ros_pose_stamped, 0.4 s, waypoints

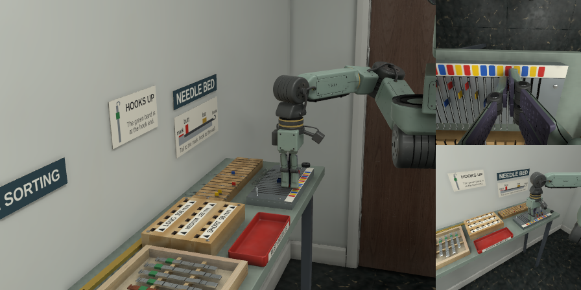R 536 -31 42, 0 0 -100, -2 100 0, 1. Base. Camera 220 1232 523, 37 -89 -28, -93 -37 -3
pose: {position: {x: 0.5359, y: -0.0313, z: 0.0423}, orientation: {x: 0.012, y: -1.000, z: -0.001, w: 0.000}}
gripper: {position: 0.0007}
base: {forward: 0.0000, left: 0.0000, turn_left: 0.000}

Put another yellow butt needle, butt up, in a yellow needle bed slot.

pose: {position: {x: 0.5371, y: -0.0307, z: 0.0593}, orientation: {x: 0.012, y: -1.000, z: -0.002, w: 0.000}}
gripper: {position: 0.0090}
base: {forward: 0.0000, left: 0.0001, turn_left: 0.000}
